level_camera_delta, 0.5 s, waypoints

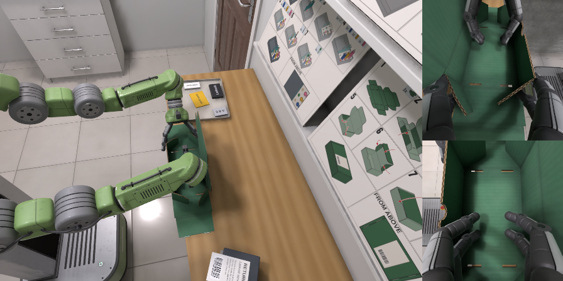R -58 835 447, -9 90 42, 97 -1 22, 43, tips 18 -30 146, 18 29 146, -18 31 147, -18 -30 146. L -91 827 579, 16 71 -69, -97 0 -22, 126, tips 18 74 147, 18 -82 144, -18 -68 146, -18 53 147. Base. Camera 862, 3 81 59, 100 -4 0

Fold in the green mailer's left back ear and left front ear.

R496515499500499501501t500500500i500500500m500498500r500494502 L502502498500500500497t500499500i500505503m500502501r500489500 B500500500
